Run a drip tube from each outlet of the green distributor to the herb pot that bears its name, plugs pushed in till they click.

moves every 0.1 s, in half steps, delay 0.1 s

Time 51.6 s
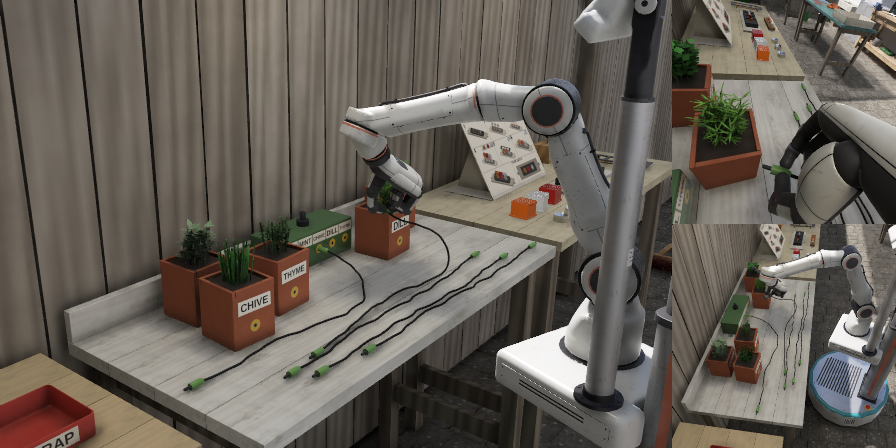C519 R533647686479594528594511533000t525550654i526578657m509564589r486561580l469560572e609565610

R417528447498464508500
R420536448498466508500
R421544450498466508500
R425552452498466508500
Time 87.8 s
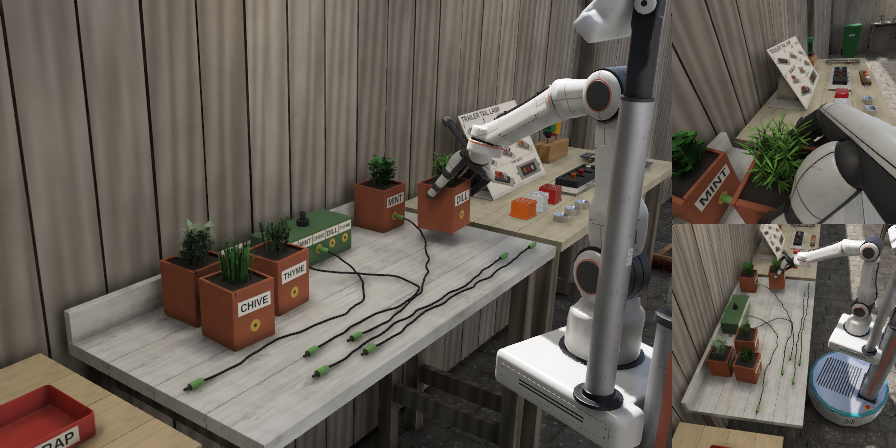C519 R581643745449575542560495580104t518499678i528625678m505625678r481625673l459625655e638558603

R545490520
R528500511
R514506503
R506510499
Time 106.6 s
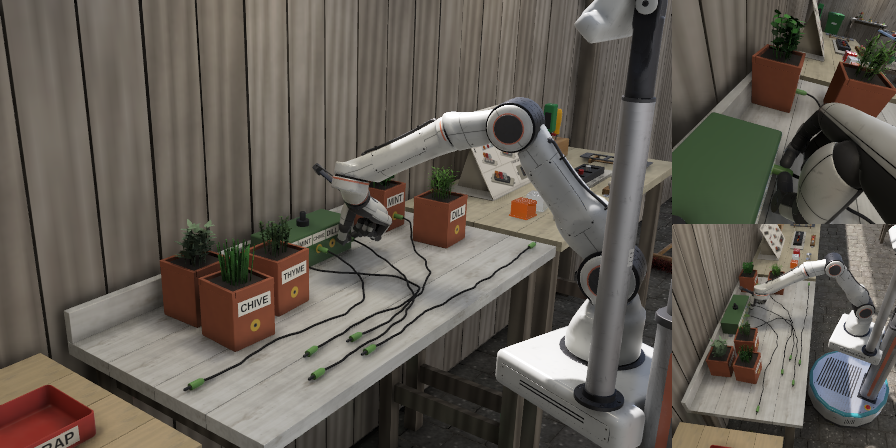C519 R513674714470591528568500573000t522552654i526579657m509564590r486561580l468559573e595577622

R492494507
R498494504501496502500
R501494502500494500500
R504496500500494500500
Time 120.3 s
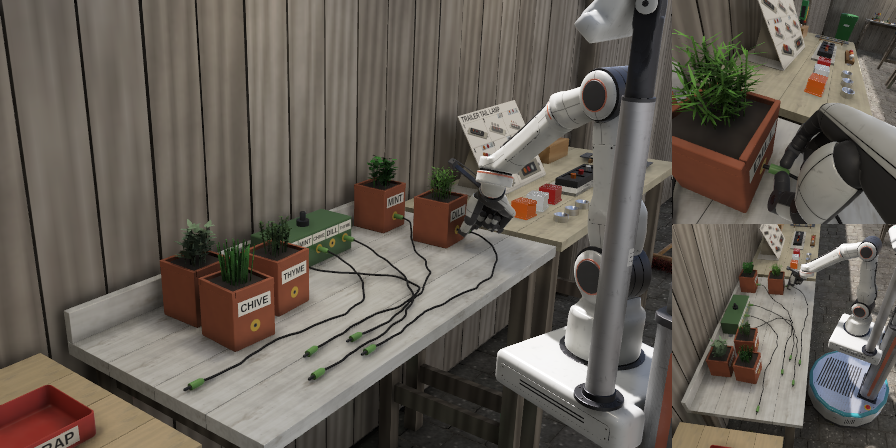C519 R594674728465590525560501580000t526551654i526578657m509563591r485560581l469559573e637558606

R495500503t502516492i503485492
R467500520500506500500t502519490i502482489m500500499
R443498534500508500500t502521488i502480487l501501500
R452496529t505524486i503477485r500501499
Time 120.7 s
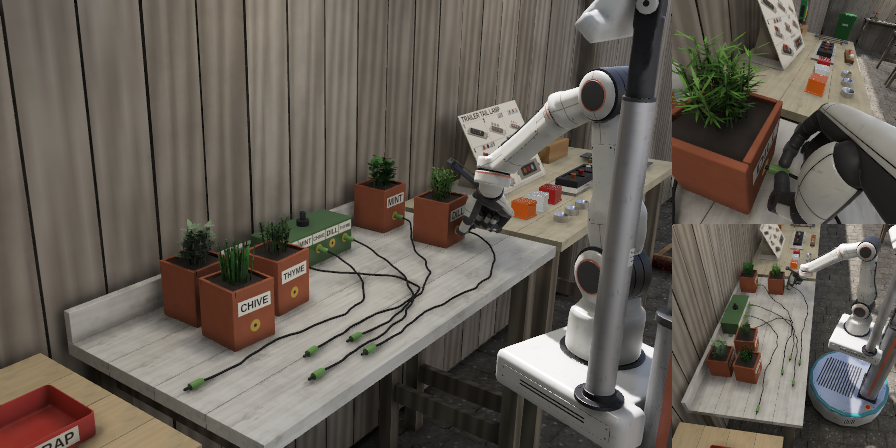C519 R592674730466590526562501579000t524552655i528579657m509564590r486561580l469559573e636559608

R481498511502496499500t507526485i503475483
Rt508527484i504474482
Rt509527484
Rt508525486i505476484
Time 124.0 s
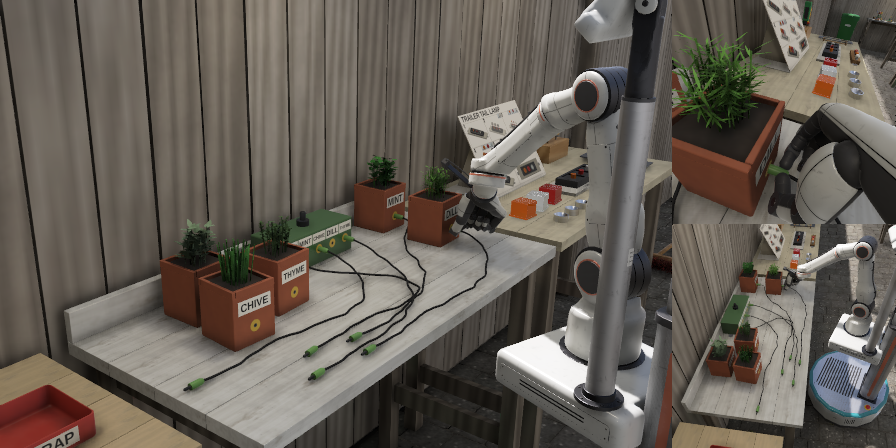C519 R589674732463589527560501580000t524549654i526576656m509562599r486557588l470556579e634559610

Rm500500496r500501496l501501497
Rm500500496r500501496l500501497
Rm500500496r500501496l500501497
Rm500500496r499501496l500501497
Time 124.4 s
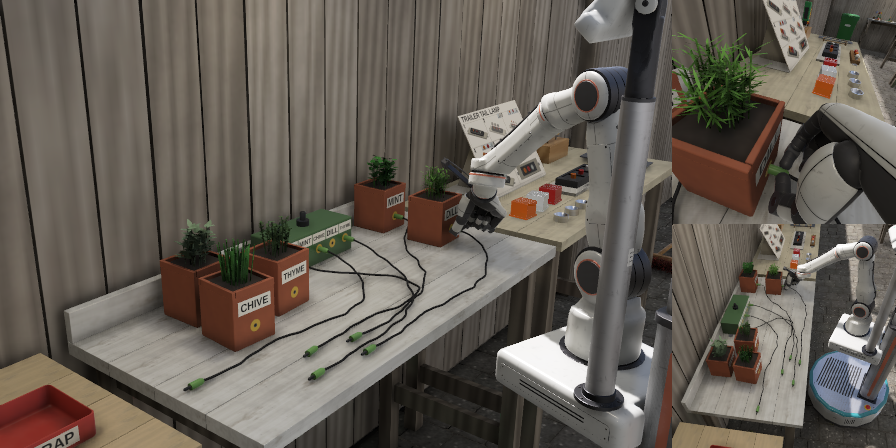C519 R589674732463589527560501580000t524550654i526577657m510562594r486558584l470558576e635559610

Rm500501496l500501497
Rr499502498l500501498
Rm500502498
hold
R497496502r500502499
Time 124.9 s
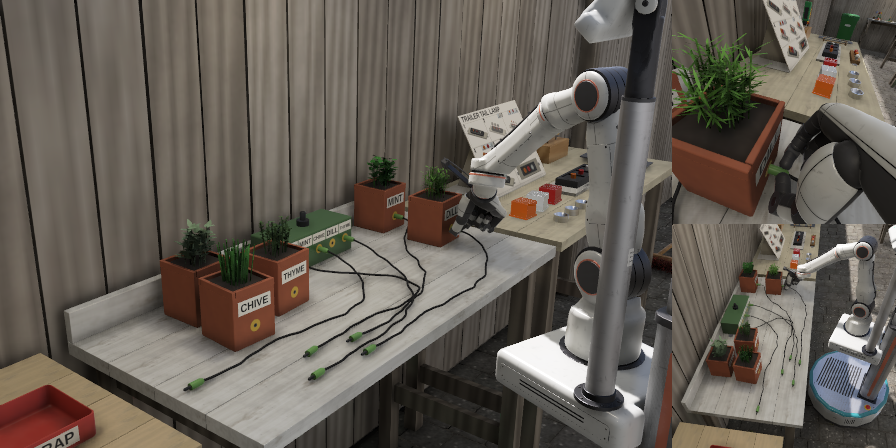C519 R589674732463589527560501580000t524550654i526577657m510564589r486560580l469559573e635559610

R473494516500504500500
R450494530501508502500
R455496527
R476496514502496499500
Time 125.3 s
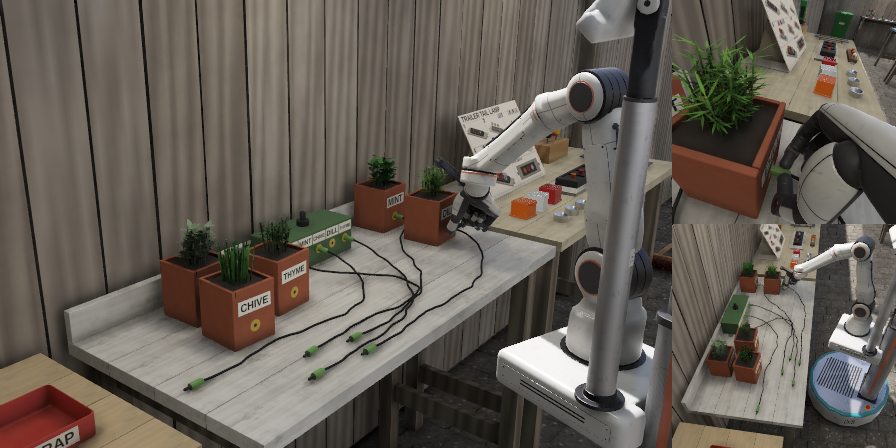C519 R584674735464589528563501578000t521551654i526577657m510564589r486561580l469559572e632560613

hold
hold
hold
hold
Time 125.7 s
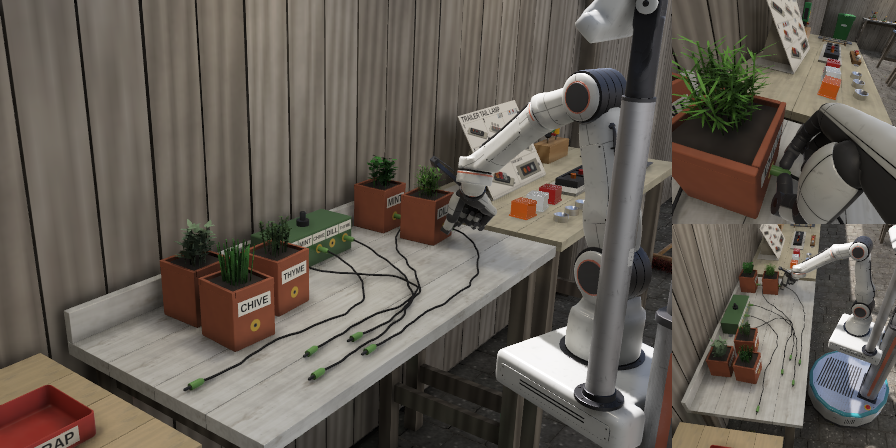C519 R583674736464589528562500579000t521551654i526577657m510564589r486561580l469559572e631561615

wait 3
R498496501t505524487i505477484
Rt502511495i502489494
R501496497t500499500i500500501
R502496496i500501500
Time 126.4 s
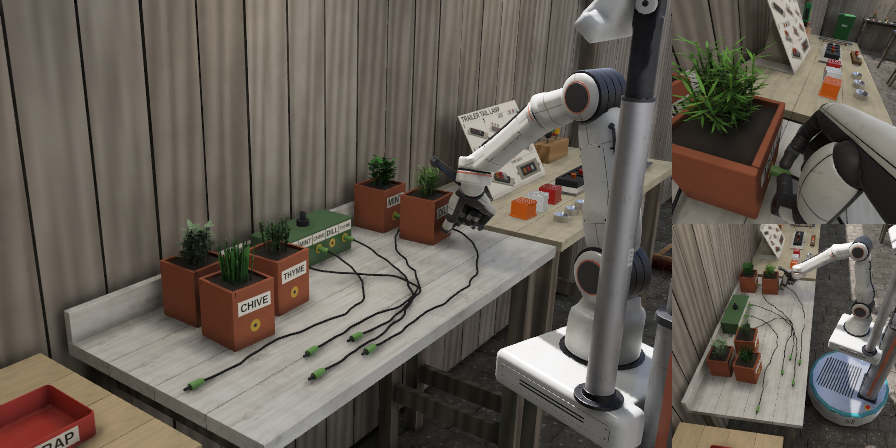C519 R583674736464589528562500579000t521550654i526577657m510564589r486561580l469559572e631561615

R502498496t500498500i500502500
R504498495t500498500i500502499
R504496495t500496500i500503499
R505492497t501491500i498513499m500498507r500497504l501498505
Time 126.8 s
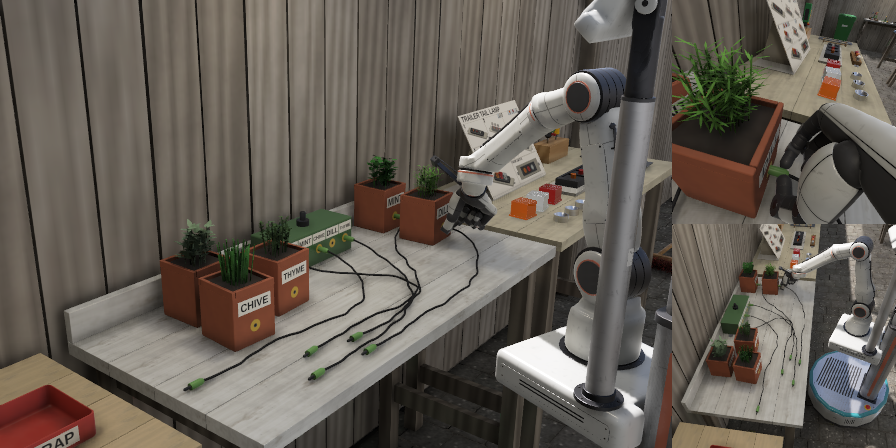C519 R583673736464589528562500579003t521548654i526580657m510564589r486561580l469559572e632560614

R505482497t501486502i498516499m500499508r500495506l500498504
R507470496t501489501i498513500m499500508r500498508l501498508
R514454489t501496500m499500508r500499505l501499506
R522440482m500499507r500500503l500500504
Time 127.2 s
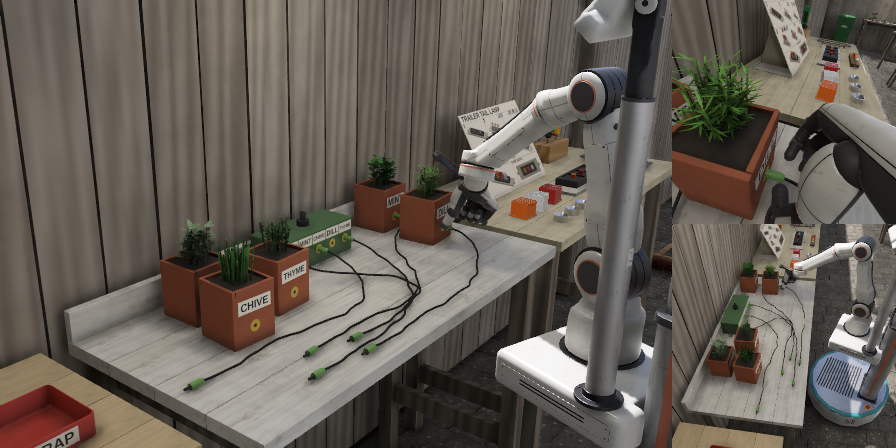C519 R585669735464589528562500579024t523534655i524597656m509563598r486557587l469556579e633560612

R529426478m500499505r500500503l500500502
R531424474m500500503r500500503l500500502
R541444466498500501500r500500503
R546468461r500500503l501499502
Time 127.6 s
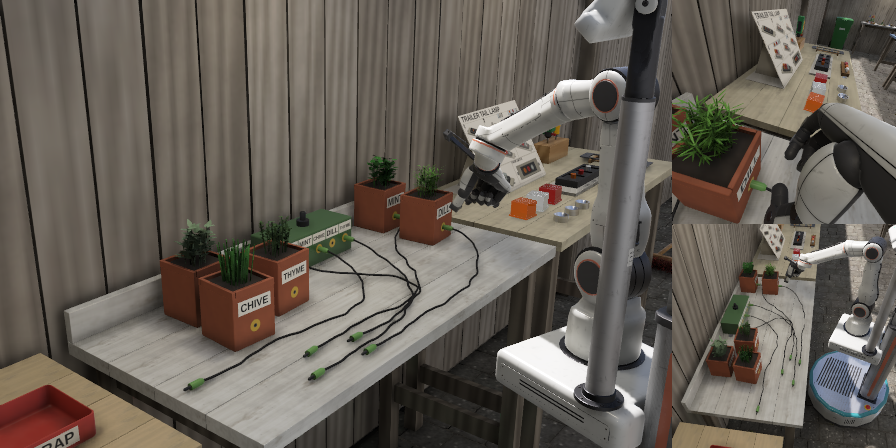C519 R591654730464589529562500579023t523535655i524597657m509562605r486557591l469556583e640558600

R533488473
R511496491
hold
hold
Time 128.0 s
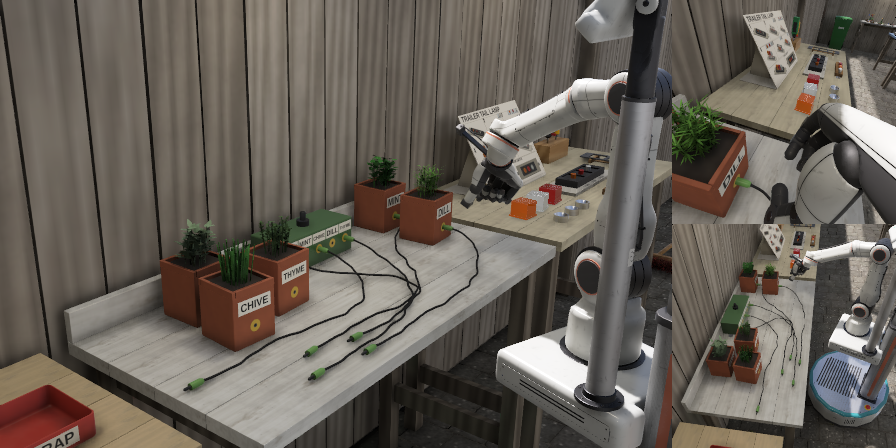C519 R596651725464589528562501579023t523535655i524598657m509562605r486557594l470555585e644557592

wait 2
Rt501500501i500502502m500500501
Rt501492511i499512513m499501516r500498507l501500501
Rt500474521i501531521m498513545r499503537l502496518
Rt502464519i503541515m497553564r495539571l499513553
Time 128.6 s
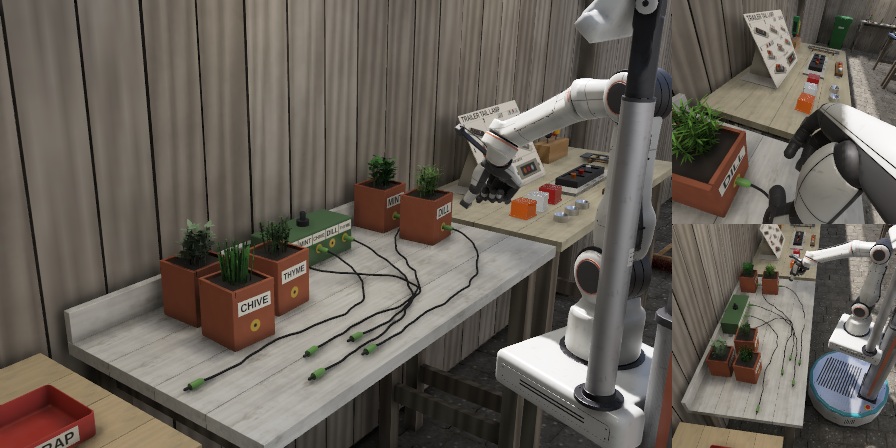C519 R596651726464589528562501579034t524530663i523607667m508562617r486555600l470555586e644557592

Rt498462508i503532505m498582550r495576567l490557565
Ri503512500m499568522r496585534l488587539
Rt497489498i504506499r501552505l492571505
Rt499496498m500510499r501522497l499532492
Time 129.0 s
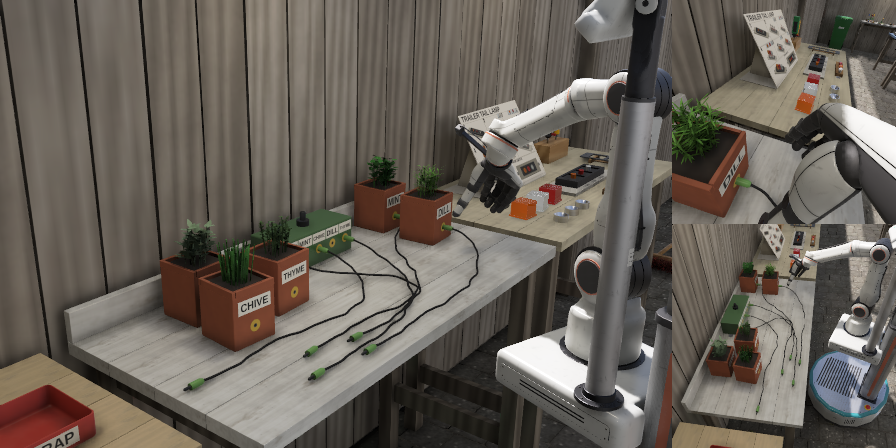C519 R596651726464589528562501579136t522487676i527645678m505644678r481638675l460626655e644557592

Rt499498499l501512494
R497498495t500501501i501498501m500499500r500500499l500504498
R473488474505500504500
R446478449508502509500
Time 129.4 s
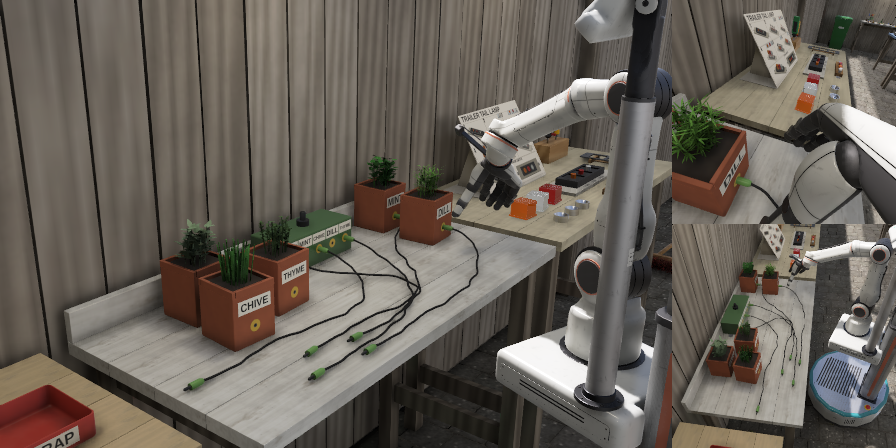C519 R595651725464589528562501579136t521485675i530648677m505648678r482648672l460646647e644557592

R431474436509502511500
R430474437509502511500
R431476439508502509500
R431476439506502510500
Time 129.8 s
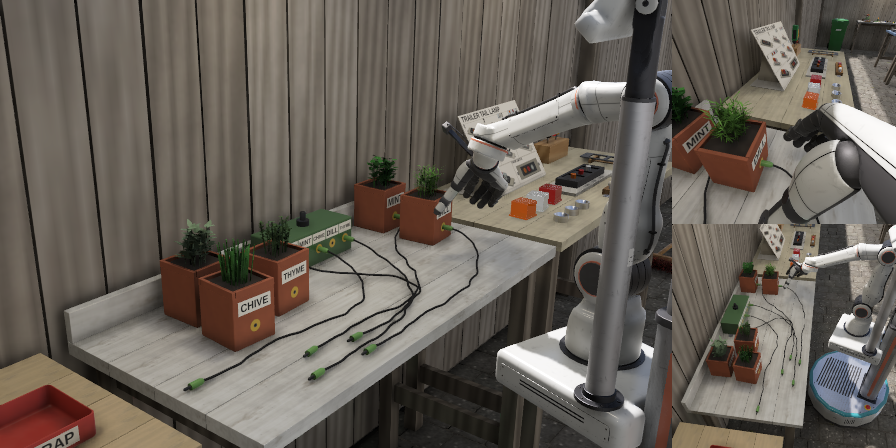C519 R580645712458583536564499577136t522487676i530646678m505647678r482647672l460646647e649558586

R430478437507500512500
R432478438507500512500
R430476437507500512500
R431476439507500512500
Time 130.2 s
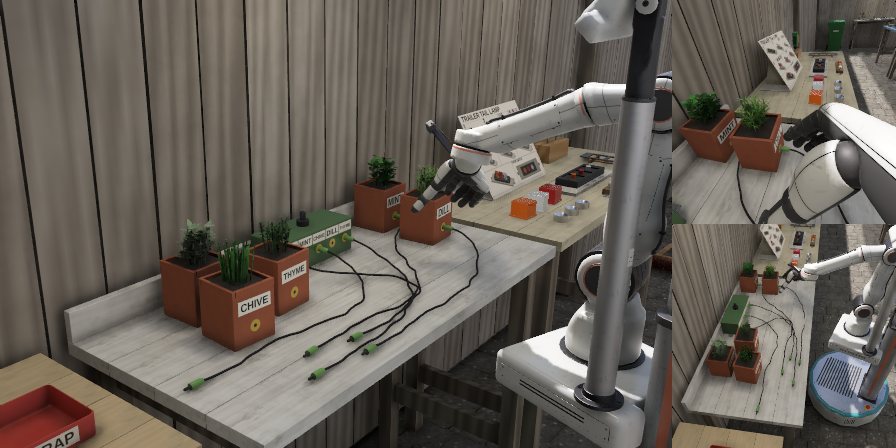C519 R565639699453577542565498576136t522487676i530646678m505647678r482647672l460645647e654559585

R431476439507500512500
R431476439507500512500
R430478442506500510500
R434478444506500510500
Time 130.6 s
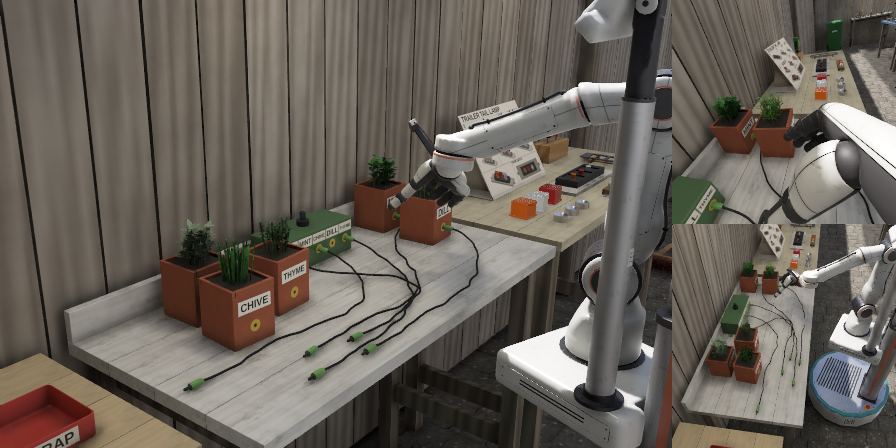C519 R550633686448570548567499574136t522487676i530646678m505647678r482647672l460645647e654558589

R461486465
R486496488500498504500
R500500500
hold
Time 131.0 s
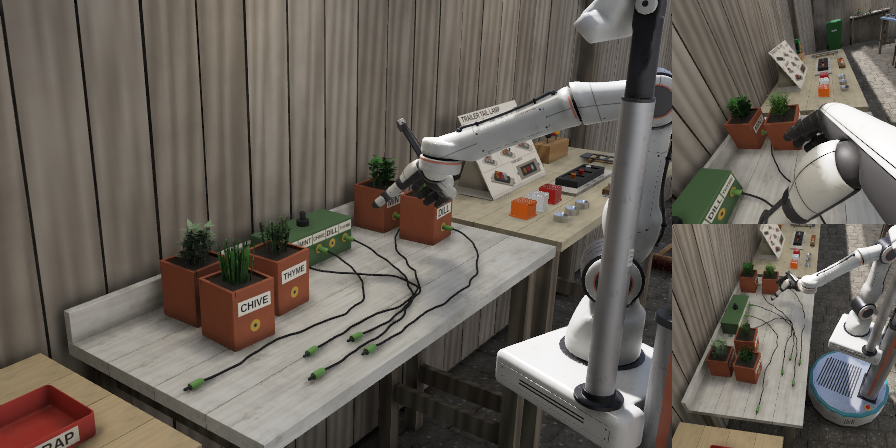C519 R542631680445567550567499574136t522487676i530646678m505647678r482647672l460645647e651558592

hold
hold
hold
R502500503
hold
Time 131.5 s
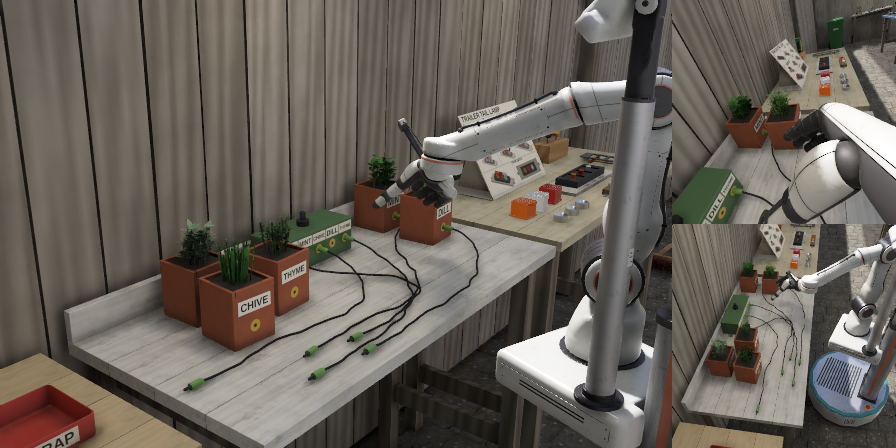C519 R542631680445567550567500574136t522487676i530646678m505647678r482647672l460645647e651558592

hold
R502498499
hold
B499502500
B497507500
B493515500
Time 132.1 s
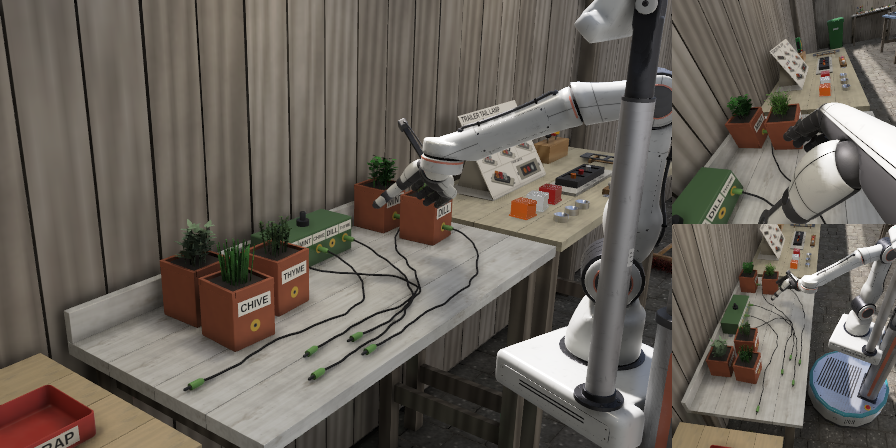C519 R542631680445567550567500575136t522487676i530646678m505647678r482647672l460645647e651558591

B490523500
B487531501
B483538501
B480545501
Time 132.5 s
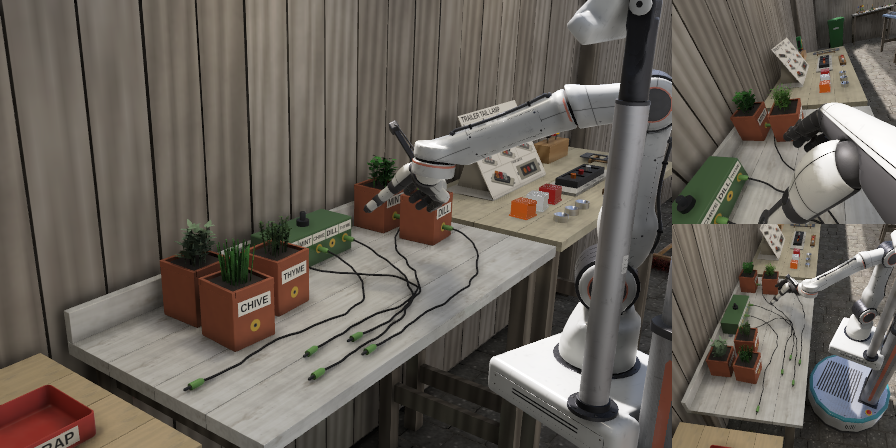C519 R535631670444567549566500575136t522487676i530646678m505647678r482647672l460645647e646558583

B478550500
B477555500
B475558501
B473562501
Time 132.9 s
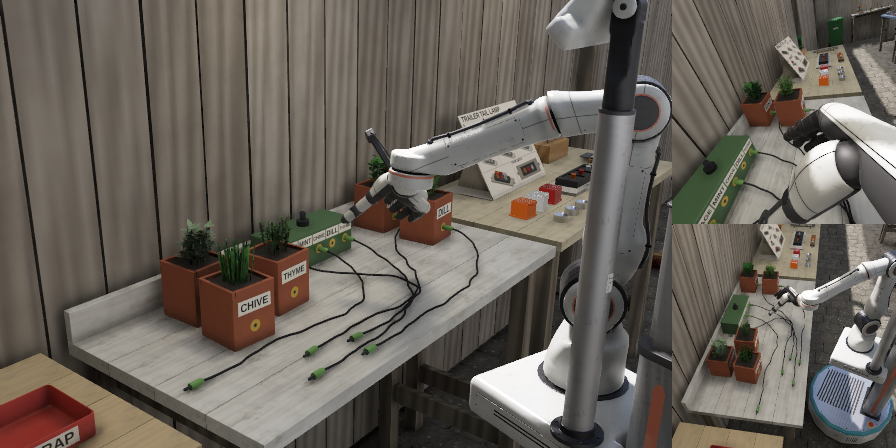C519 R519631646444567549566500575136t522487676i530646678m505647678r482647672l460645647e628558558

B472563501
B472564501
B472564501
B473563501
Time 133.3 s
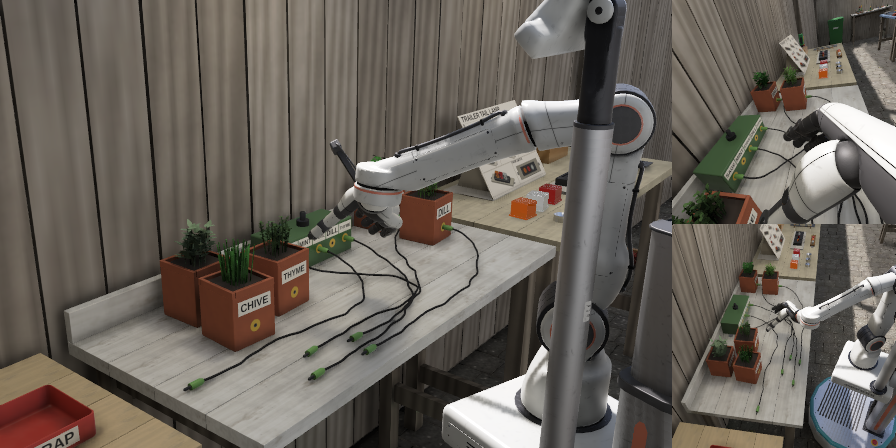C519 R501631621444567549566500575136t522487676i530646678m505647678r482647672l460645647e611558533

B474560501
B474558501
B476555501
B478550501
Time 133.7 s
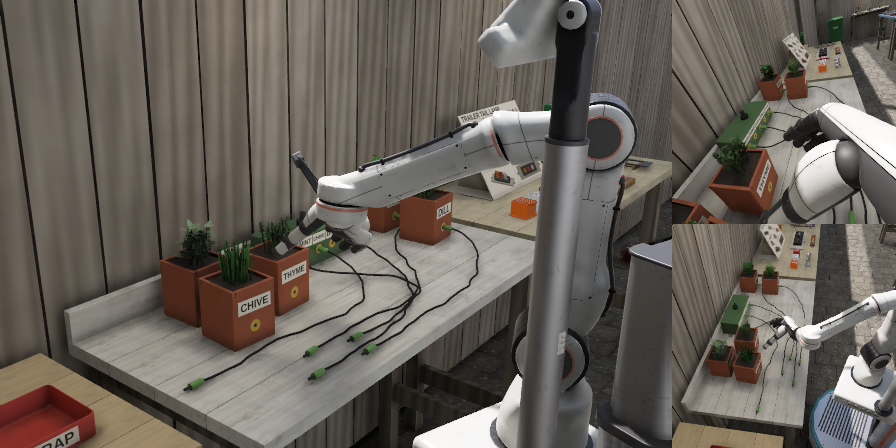C519 R487631600444567549566500575136t522487676i530646678m505647678r482647672l460645647e599558515

B481543500
B484537500
B487530500
B491522501
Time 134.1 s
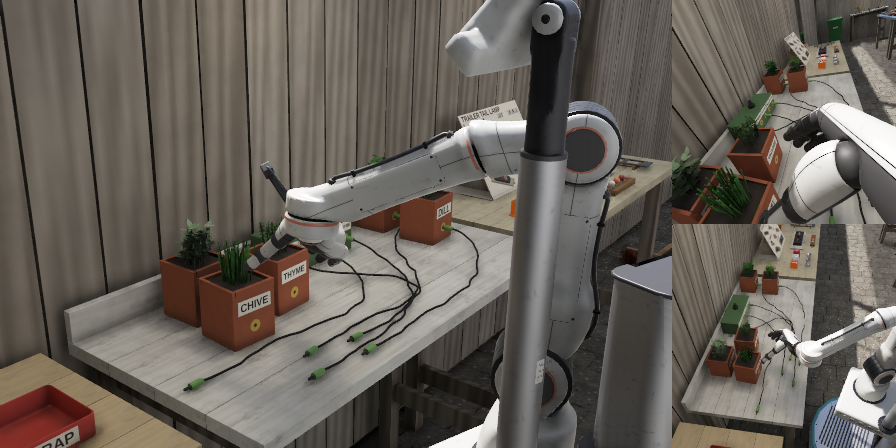C519 R476631583444567550566500575136t522487676i530646678m505647678r482647672l460645647e587558498

B494515500
B497507500
hold
hold
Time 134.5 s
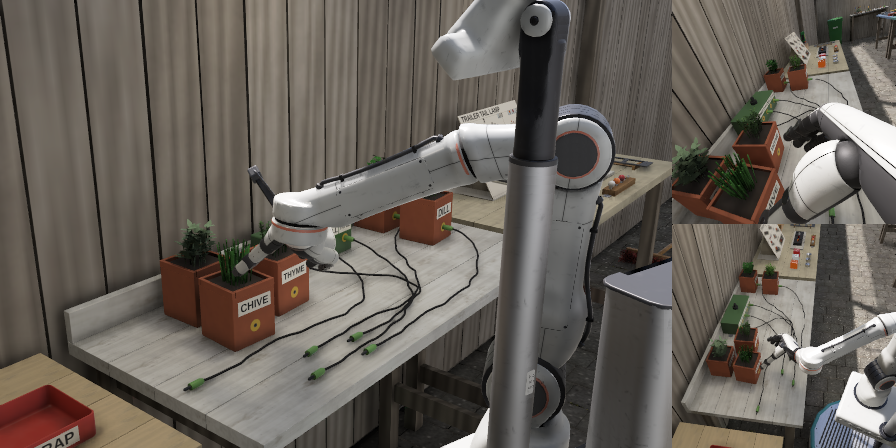C519 R473631579444567549566500575136t522487676i530646678m505647678r482647672l460645647e583558491

hold
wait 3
R503502501
R503514501e500514500
R503530501e500532500
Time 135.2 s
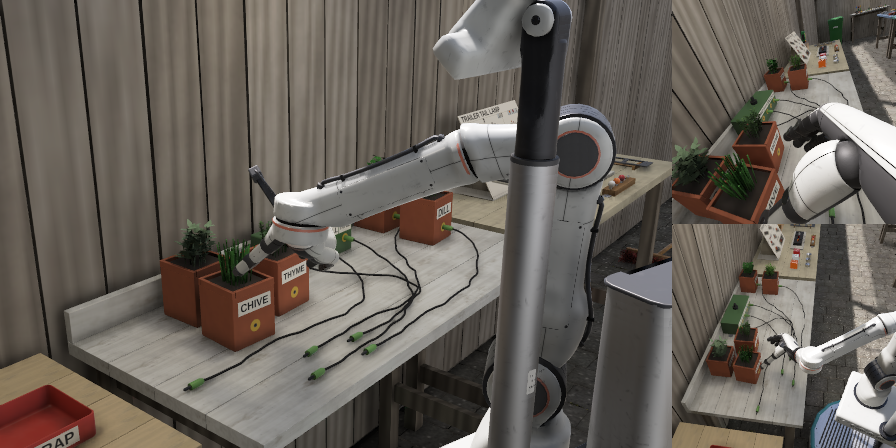C519 R473631579444567549566500575136t522487676i530646678m505647678r482647672l460645647e583558492

R500544500e498542501
R500548500e497542502
R500546500e498540501
R503538501e502540499
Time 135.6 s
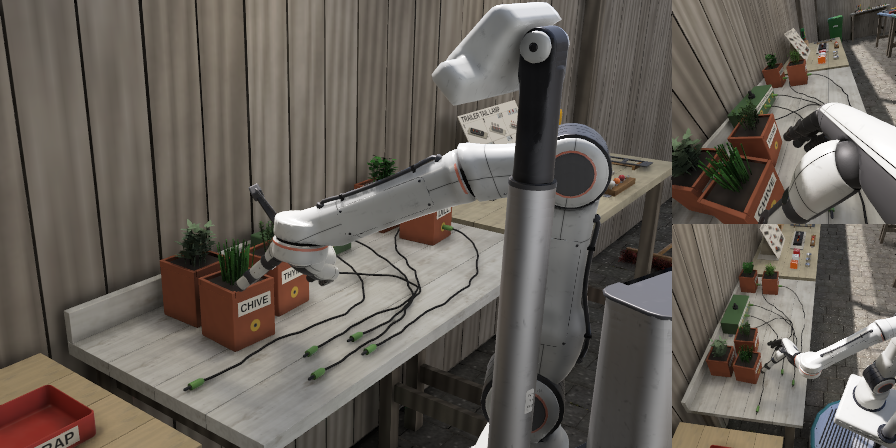C519 R473640579444567549566500575136t522487676i530646678m505647678r482647672l460645647e582565492

R503526501e506540499
hold
hold
hold
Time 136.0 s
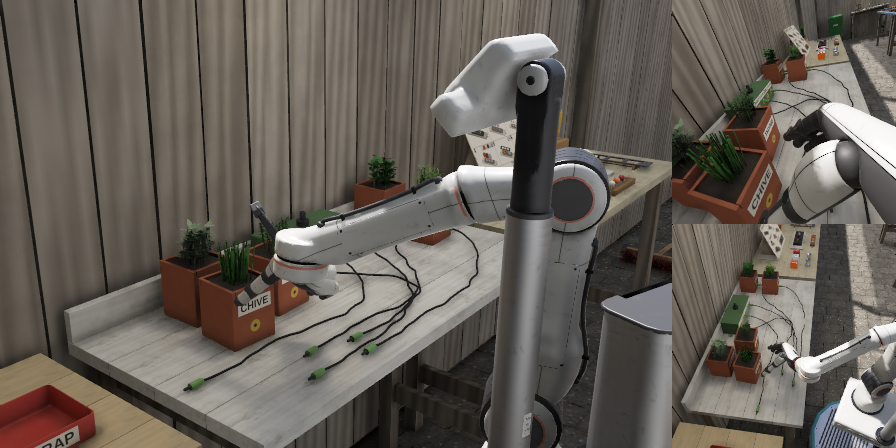C519 R473646579444567549566500575136t522487676i530646678m505647678r482647672l460645647e583573492

hold
hold
R473502528492504491500
R445506556484508484500
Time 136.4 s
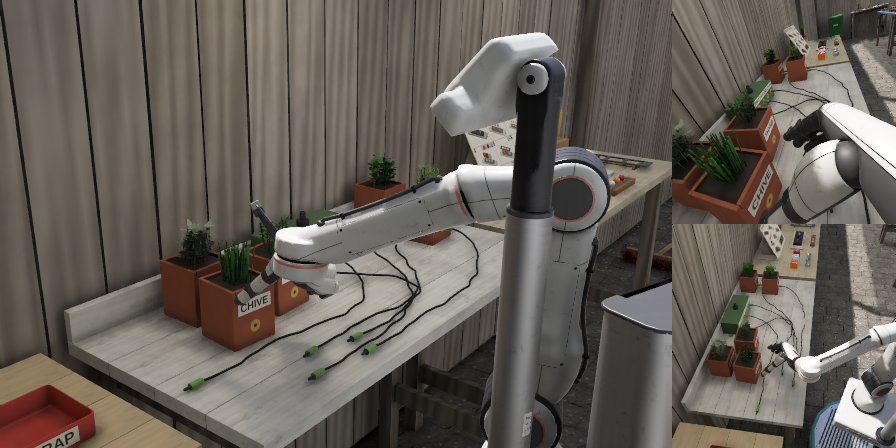C519 R472646579445567549566500575136t522487676i530646678m505647678r482647672l460645647e583573492

R439520562486506485500
R447526552494502494500
R453526547
R459524541
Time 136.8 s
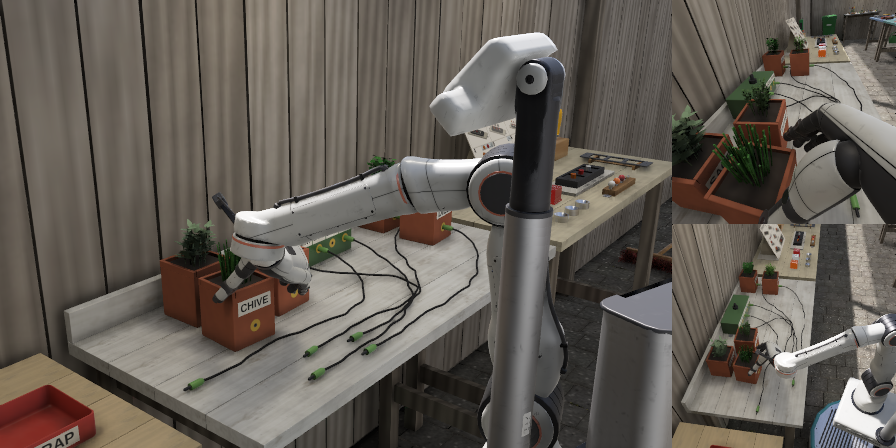C519 R460651591453576545569500572136t522487676i530646678m505647678r482647672l460645647e563573498

R467518534
R476512526
R489504516
Rt500504501
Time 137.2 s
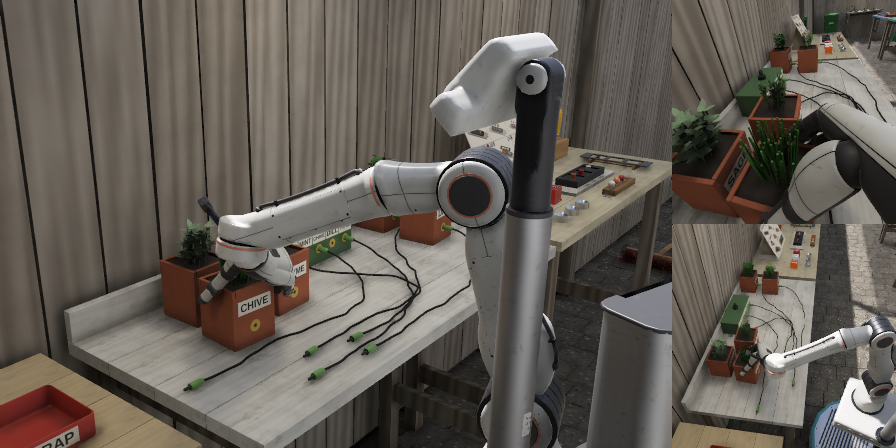C519 R453654598452576545569500573136t522484675i530646678m505647678r482647672l460645647e554575503

hold
Rt500506502
Ri500498500m500497500r500496500l500498501
Rt500505502i500493500m500492500r500490500l501494503
Ri500488500m500488500r500487500l501492504
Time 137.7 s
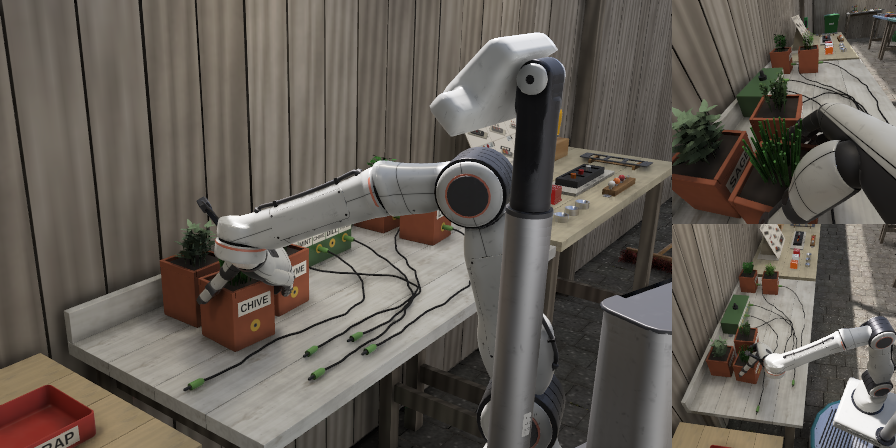C519 R452654598452575545569500573136t521484675i530644678m505645678r482644672l460644648e553575503

Ri500489500m500488500r500487500
Rt500502501i500489500m500488500r500487500l500493503
Rt500501500i500489500m500488500r500487500l500490504
Ri500489500m500488500r500487500l500491503
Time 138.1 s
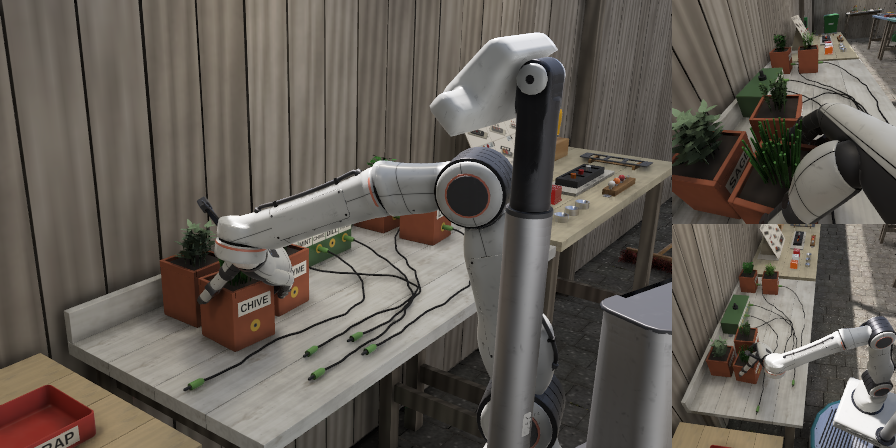C519 R453654598452575545569500573122t521485675i530628678m506628678r482626672l461634652e553575503

Ri500497500m500494500r500500501l500492502
R502500499t499521505i500495500m500498500r501498500
R501500497500500500500t500540506i500486500m500495499r501496500
Rt501553504i499477498m500489498r500493500
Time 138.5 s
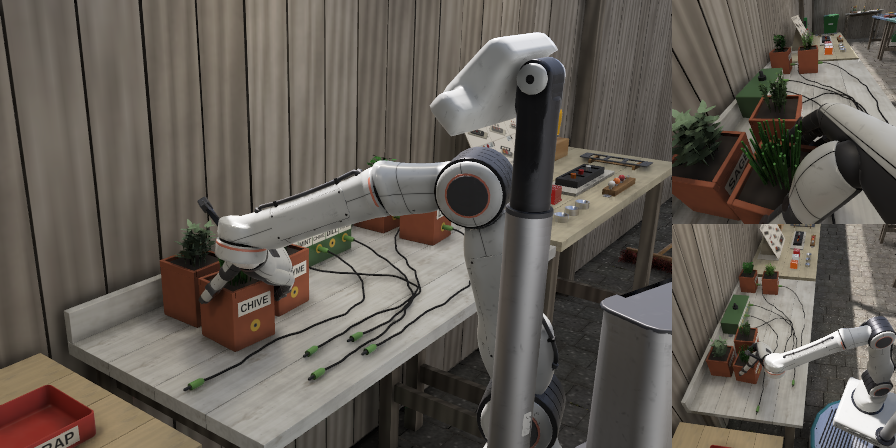C519 R453654598452575545569500573114t522489676i530624678m506624678r482624673l461624655e553575503

Rt500548503i499475498m500486498r500492500l500496501
Ri499474498
Rl501495501
Rt498543502
hold
hold
R505500501
hold
Rt497542502
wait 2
R504486502500500500500
